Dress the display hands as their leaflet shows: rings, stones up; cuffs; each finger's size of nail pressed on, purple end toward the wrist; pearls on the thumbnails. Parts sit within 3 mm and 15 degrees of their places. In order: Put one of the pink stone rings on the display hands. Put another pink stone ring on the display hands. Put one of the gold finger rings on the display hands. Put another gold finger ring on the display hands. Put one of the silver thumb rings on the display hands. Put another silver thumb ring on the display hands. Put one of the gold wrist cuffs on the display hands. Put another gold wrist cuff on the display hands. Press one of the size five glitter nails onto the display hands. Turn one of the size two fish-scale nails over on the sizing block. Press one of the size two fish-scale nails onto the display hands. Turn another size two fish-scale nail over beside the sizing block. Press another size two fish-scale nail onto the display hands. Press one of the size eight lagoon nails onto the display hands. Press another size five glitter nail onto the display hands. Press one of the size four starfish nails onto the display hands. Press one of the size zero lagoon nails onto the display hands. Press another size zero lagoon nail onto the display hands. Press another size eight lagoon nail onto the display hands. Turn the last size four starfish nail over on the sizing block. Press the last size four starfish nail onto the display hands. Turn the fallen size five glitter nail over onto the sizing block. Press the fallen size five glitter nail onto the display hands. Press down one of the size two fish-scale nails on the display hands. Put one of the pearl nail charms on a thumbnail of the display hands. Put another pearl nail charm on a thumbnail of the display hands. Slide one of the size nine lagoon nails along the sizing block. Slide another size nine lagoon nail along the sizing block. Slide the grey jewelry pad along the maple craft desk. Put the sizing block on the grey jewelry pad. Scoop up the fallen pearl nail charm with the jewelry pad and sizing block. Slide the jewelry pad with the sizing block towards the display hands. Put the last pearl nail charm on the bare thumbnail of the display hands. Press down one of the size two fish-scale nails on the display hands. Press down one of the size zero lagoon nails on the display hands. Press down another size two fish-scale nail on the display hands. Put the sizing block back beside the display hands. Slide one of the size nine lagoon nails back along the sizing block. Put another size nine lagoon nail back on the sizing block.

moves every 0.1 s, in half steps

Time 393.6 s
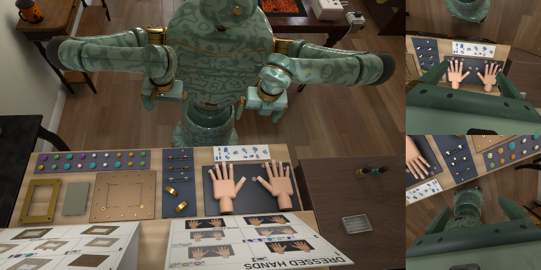C562 R476665360500600499400500507110e407625378 L549663353500600500600500492110e620615364

hold
B500496501
R500498502 B502486504
L496498502 B504474509
B505462513
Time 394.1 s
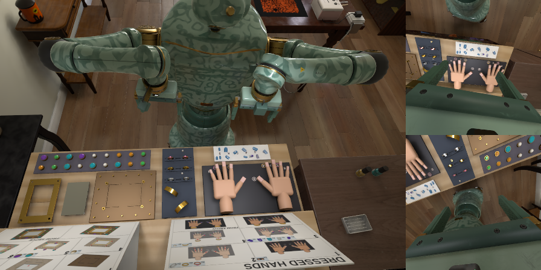C562 R470665358499600499400499505110e402625376 L543663352499600500600501494110e615615365

B506453515
R498500502 B507446517
B508443518
B508443519
B507446518
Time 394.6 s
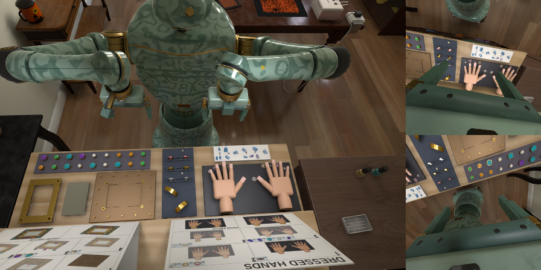C562 R446665353500600499400500499110e378625366 L519663352500600500600500500110e592615369

B506452515
B505463511
B503475508
B502488504
hold
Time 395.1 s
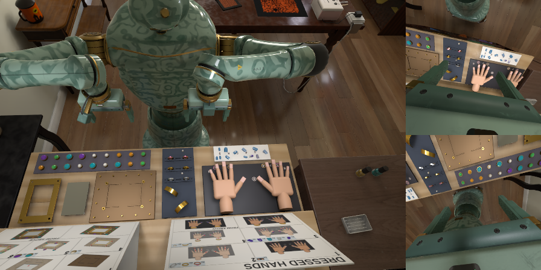C562 R434665349500600499400500495110e363625360 L507663351500600500600500504110e577615371

hold
hold
hold
R486500502 L492508496
R470500503 L484520486
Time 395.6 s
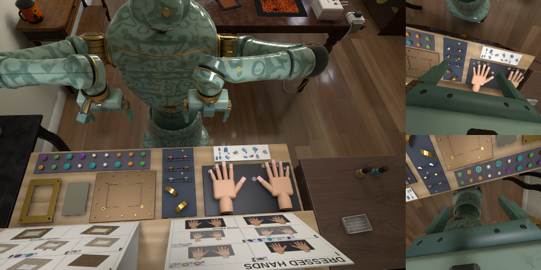C562 R433665350500600499400500495110e362625360 L507664350500600500600500503110e576615370

R442500504 L467538475
R420500504 L453554465
R406500505 L445564460
R402498505 L445566458
R414500506 L453558463498500500500
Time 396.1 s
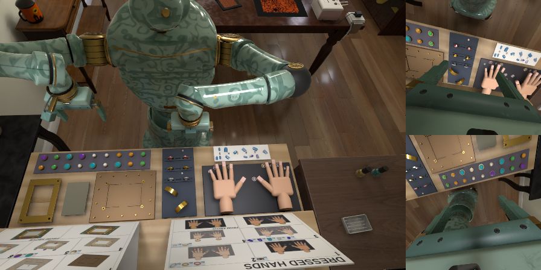C562 R410665350500600499400500495110e346630376 L494680340500600501600500504110e565622358

R432500506 L461546469
R454498503 L473532479
R472498501 L486520488
R488500502 L494508494
R496500502
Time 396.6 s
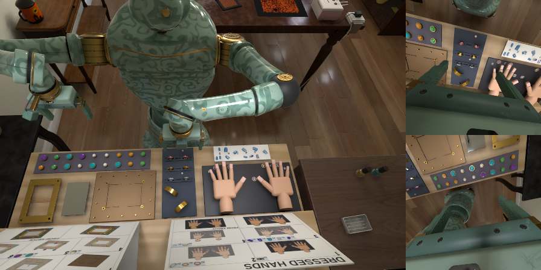C562 R401665350500600499400500495110e340634385 L488686335500600500600500504110e559627352

hold
L500500502
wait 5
L500498502
hold
L500498502
hold
hold
L500510504500500500460
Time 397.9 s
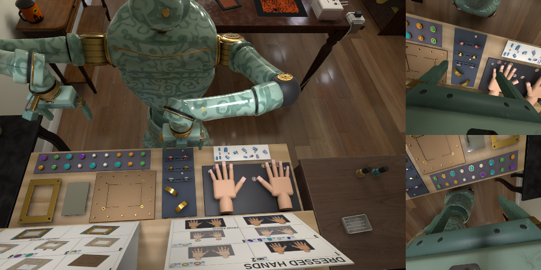C562 R400665350499600499400499495110e340634385 L488686336500600500600500504110e559627352

L502526508500500500460
L502548514500498500460
L503568520500498500460e506546488
L505582524500498500460e504558486
L505586524500498500482
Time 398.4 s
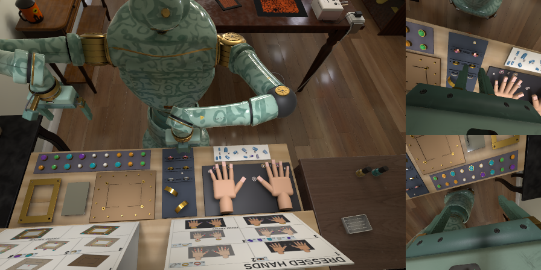C562 R400666350499600499400499495110e340634385 L489703340500600500600500505016e560637350

L505574522
L503558518
L500540512
L500524508
hold
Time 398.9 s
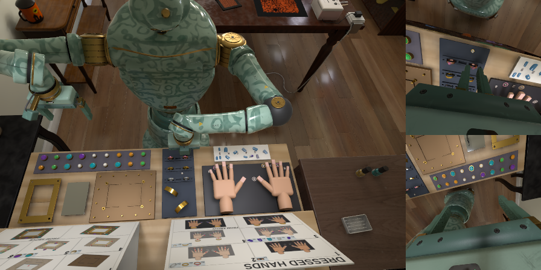C562 R400665350499600499400499496110e340634385 L489716343500600500600500505016e560646348

hold
L500500502
hold
hold
hold
L502504500
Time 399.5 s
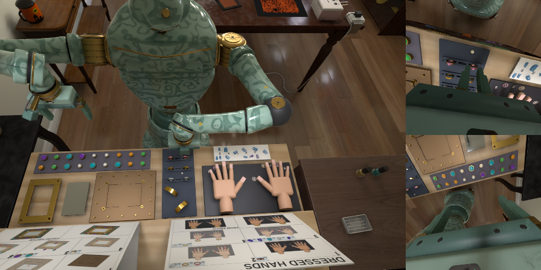C562 R400665350499600499400499495110e340634385 L489716343500600500600500505016e560646348

L502510500
L500516498500498502500
L500518498
L502516500
L500512500
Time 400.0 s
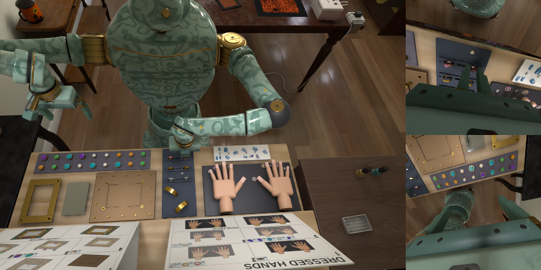C562 R400665350499600499400499495110e340634385 L490720343499600500600501506016e561649348

hold
L500500502
L500500502498500500497
hold
L500498500500500500497
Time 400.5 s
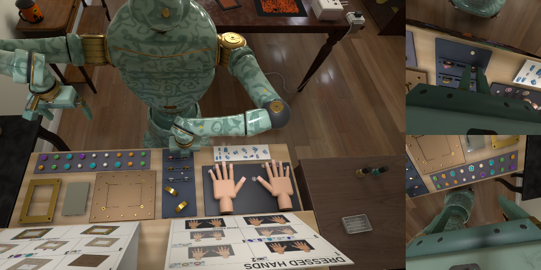C562 R400665350499600499400499496110e340634385 L490721343499600500600501506010e560650348

hold
L500498502500500500497
L500500502
hold
hold
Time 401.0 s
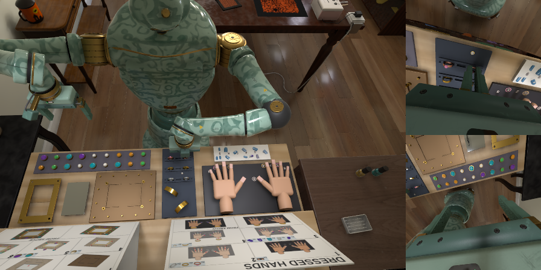C562 R400665350499600499400499496110e340634385 L490721343499600500600501506007e560650348

L502488500
L502474500
L510464502500498500500
L526462499500496500500
L558476496500492500500
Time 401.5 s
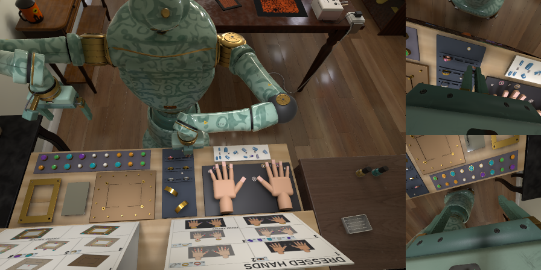C562 R400665350499600499400499496110e340634385 L494713343499600500600501508007e564645350

L586492496500490500500e579504544
L598498493500488500500e586512554
L594500491500488498500
L576500484502490498500
L553500474502494498500
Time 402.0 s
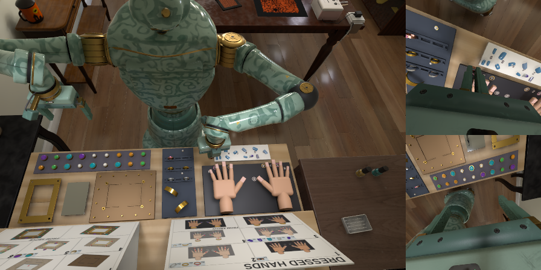C562 R401665350499600499400499496110e340634385 L517713339499600500598501518007e584646363

L533500475500496498500
L517500481
L506500490
hold
hold
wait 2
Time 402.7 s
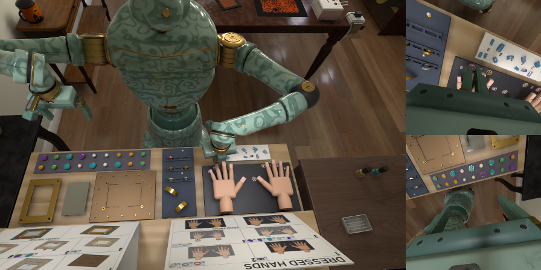C562 R401665350499600499400499495110e340634385 L520713336500600500598500519007e586647365

L502498494
L502496488
L501498480
L503498476
L505498472
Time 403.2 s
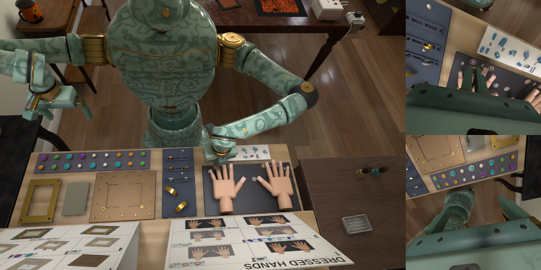C562 R400665350499600499400499495110e340634385 L521713331500600500598500519007e585647364

L505498472
L505500472
L505500472
L505500472
L507500472
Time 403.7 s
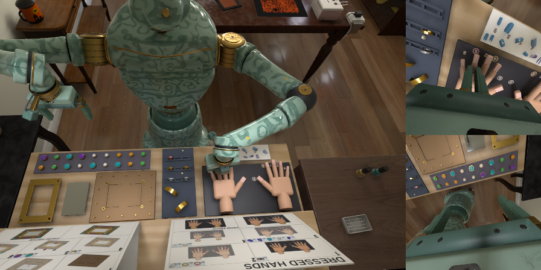C562 R401665350499600499400499495110e340634385 L522713323500600500598500519007e583648362

L505498476
L503498482
hold
L500500500500502500509
hold
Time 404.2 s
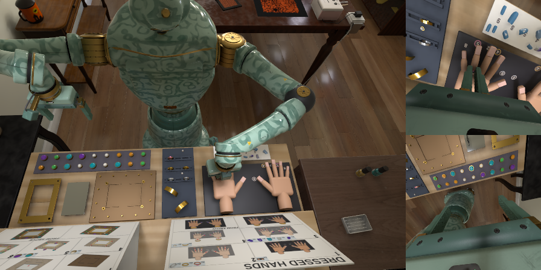C562 R400665350499600499400499495110e340634385 L523713319500600500598500519008e582648361

L500498500
hold
hold
hold
L500488502
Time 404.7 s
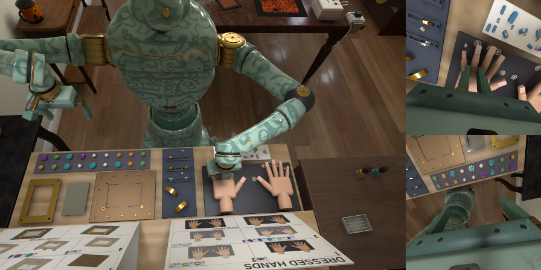C562 R401665350499600499400499496110e340634385 L523713319500600500598500519016e581648361

L498478502
L482476511
L461478521500502500500
L439488532500506500500
L421500540500508500500
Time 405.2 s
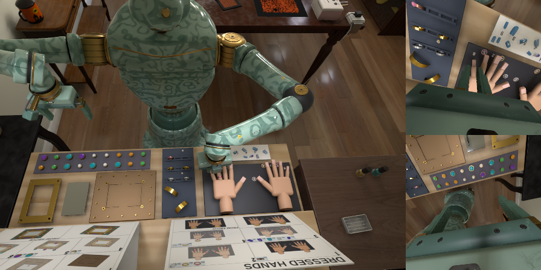C562 R401665350499600499400499496110e340634385 L513708325500600500599500516016e578644359

L413506544500508500500
L413506544500508502500
L413506544500508502500
L415506544500508500500
L417508542500506500500
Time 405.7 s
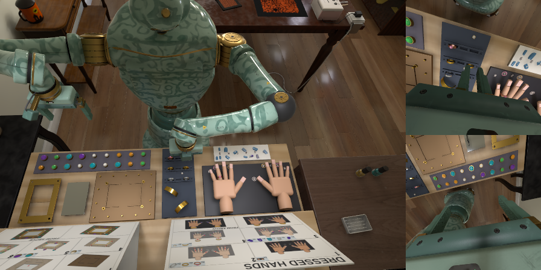C562 R401665350499600499400499495110e341634385 L489710337500600500600500508016e561642349

L423514538500506502500
L437520528
L452524517
L470520511e474522491
L482512507
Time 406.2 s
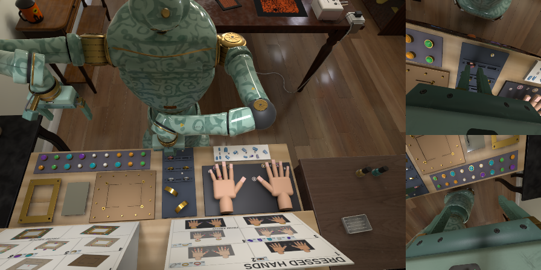C562 R400666350499600499400499495110e341634385 L475716342500600500600500506016e547645344

L492506502
hold
hold
hold
hold
L500508500
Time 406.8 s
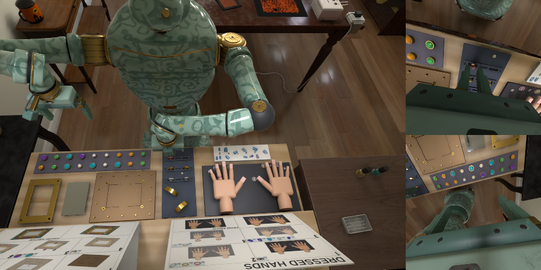C562 R400665350499600499400499496110e340634385 L475716342499600500600501506016e546646344

L500518500
L500520500
L500518500
hold
L500502502
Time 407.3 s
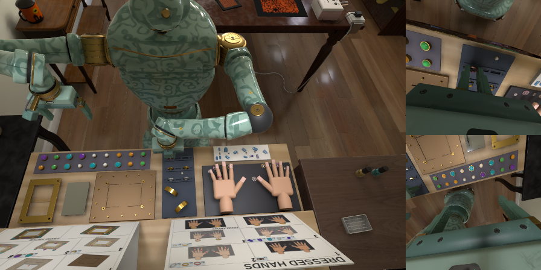C562 R400665350499600499400499496110e340634385 L475721342499600500600501507016e546649344

hold
L500500500500502500497
L500500500500502500496
hold
L500498502500500500497
hold
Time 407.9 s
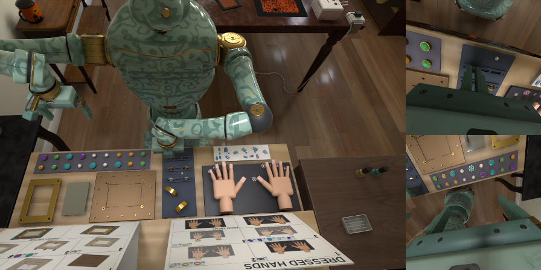C562 R400665350499600499400499496110e340634385 L475721342499600500600501506008e546649344

L502498500500500500497
hold
hold
L500500502
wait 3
L500486500
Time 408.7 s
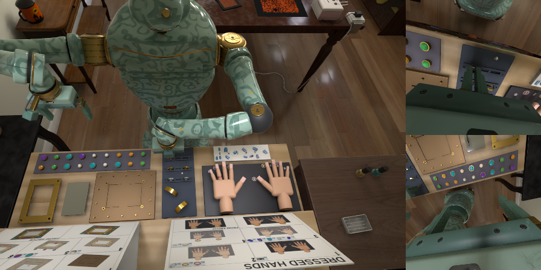C562 R400665350499600499400499496110e340634385 L475721342499600500600501506006e546649344

L500472500
L508462502
L522460503
L554474502500502500500
L586490504500504500500
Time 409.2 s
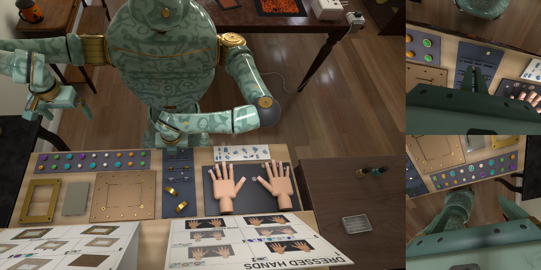C562 R400665350500600499400500495110e340634385 L481713342499600500600501505006e552643346

L602500505500504500500
L606500505500504498500e599512545
L606500505500504498500
L606500507502504498500
L608500507502504498500
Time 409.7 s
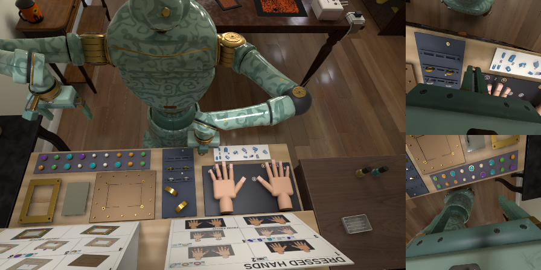C562 R400665350500600499400500496110e340634385 L509712343499600500600501501006e579646360

L608500505500504498500
L606500505500506498500
L606500505
L606502505502504498500
L608502505500506498500
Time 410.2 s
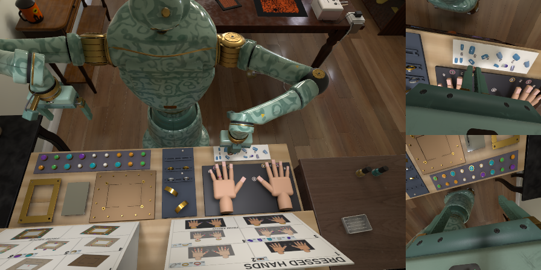C562 R400665350500600499400500496110e340634385 L538713344499600500600501497006e599649383

L608500505
L608500505500504498500
L606500503502504498500
L604500501502504498500
L596500493
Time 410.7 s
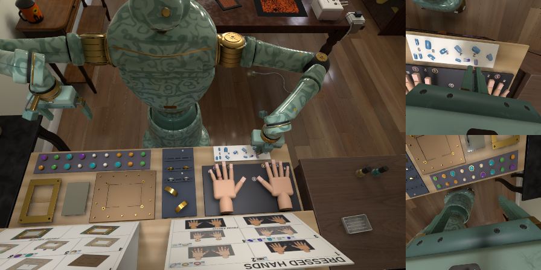C562 R401665350500600499400499496110e340634385 L567713345499600500600501492006e608653405

L586500484500502498500
L571502476
L557502474
L539500479
L524498487
